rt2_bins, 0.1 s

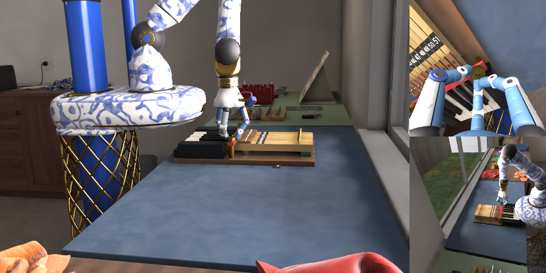R 342 -114 846, 0 1 -100, -90 -43 0, 17, tips 0 -19 146, -5 15 137, -13 9 145. Base. Camera 565 -1319 1137, -24 94 -23, 97 23 -5

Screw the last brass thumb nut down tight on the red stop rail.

0 128 128 128 128 128 123 237 128 130 127 130 126 130 128 129 130 128 128 128
